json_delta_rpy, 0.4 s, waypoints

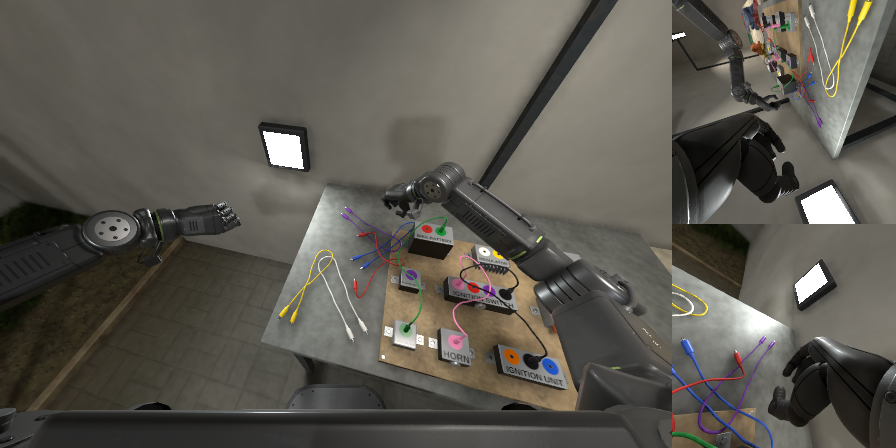R 586 -171 134, 9 -10 -99, 74 67 0, 7, tips 15 25 91, 15 54 92, 5 37 62, -9 34 55, -18 33 50. L 491 260 220, 86 -13 -50, 15 99 0, 7, tips 14 -26 91, 15 -53 92, 5 -37 62, -8 -34 56, -18 -33 50. Base. Head 0 50. Camera 131 1 622, 64 0 -77, 0 -100 0

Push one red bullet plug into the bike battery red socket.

{"right": {"position": {"x": 29.9, "y": 37.0, "z": -92.5}, "rotation": {"roll": 15.9, "pitch": 13.5, "yaw": -20.6}, "thumb": {"thumb_x": 0.0, "thumb_y": -0.3, "thumb_z": 0.2}, "index": {"index_x": -0.4, "index_y": 0.5, "index_z": 0.0}, "middle": {"middle_x": 0.0, "middle_y": 0.2, "middle_z": 0.2}, "ring": {"ring_x": 0.0, "ring_y": -0.4, "ring_z": -0.1}, "little": {"little_x": 0.4, "little_y": 0.0, "little_z": -0.5}}, "left": {"position": {"x": 0.0, "y": -0.2, "z": 0.1}, "rotation": {"roll": 0.1, "pitch": 0.0, "yaw": 0.0}, "grip": 0.09, "thumb": {"thumb_x": 0.0, "thumb_y": 0.5, "thumb_z": 0.0}, "index": {"index_x": -0.4, "index_y": -0.2, "index_z": 0.4}, "middle": {"middle_x": 0.0, "middle_y": 0.0, "middle_z": 0.1}, "ring": {"ring_x": 0.0, "ring_y": 0.0, "ring_z": 0.1}, "little": {"little_x": 0.2, "little_y": 0.0, "little_z": 0.1}}, "head": {"pan": -0.1, "tilt": 0.0}}
